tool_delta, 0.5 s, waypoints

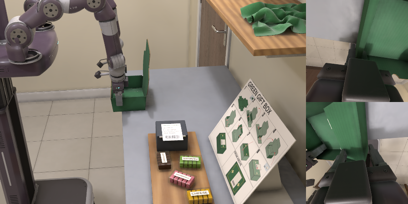R -171 842 1565, -2 95 30, 7 30 -95, 70. L -193 888 1771, -1 100 0, 7 0 -100, 13. Base. Camera 1768, -1 49 87, 100 2 0

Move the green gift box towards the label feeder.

R499520531472499501490 L500501500500500501495 B500500500
